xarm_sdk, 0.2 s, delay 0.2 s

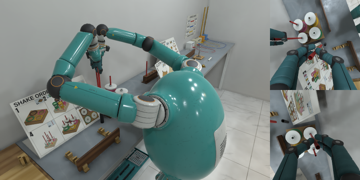R 581 -30 302, 24 14 -96, 96 -21 21, 2, tips 0 -11 146, 12 7 145, -12 10 146. L 446 60 342, 14 -31 -94, -86 44 -27, 1, tips 0 9 146, 12 -7 146, -12 -11 148. Base. Camera -253 699 722, 51 -71 -48, -81 -58 0
right.set_servo_cartesian([580.9, -29.7, 302.0, 167.8, -10.4, 79.8])
right.set_gripper_position(14)
right.move_thumb(0.0, -10.6, 145.7)
right.move_index(11.5, 6.7, 145.3)
right.move_middle(-11.5, 10.5, 146.4)
left.set_servo_cartesian([446.2, 60.5, 341.8, -163.9, -12.0, -120.6])
left.set_gripper_position(4)
left.move_thumb(0.0, 9.0, 145.9)
left.move_index(11.5, -6.7, 146.0)
left.move_middle(-11.5, -10.7, 147.8)
base.move(0.0, 0.0, 0.0)

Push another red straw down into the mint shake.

right.set_servo_cartesian([580.3, -28.8, 301.0, 167.8, -10.4, 79.8])
right.set_gripper_position(0)
right.move_thumb(0.0, -7.6, 144.6)
right.move_index(11.5, 6.8, 145.3)
right.move_middle(-11.5, 8.5, 146.4)
left.set_servo_cartesian([446.2, 60.5, 341.9, -163.9, -12.0, -120.6])
left.set_gripper_position(0)
left.move_thumb(0.0, 5.1, 144.4)
left.move_index(11.5, -6.6, 145.9)
left.move_middle(-11.5, -5.7, 146.1)
base.move(0.1, -0.2, 0.0)
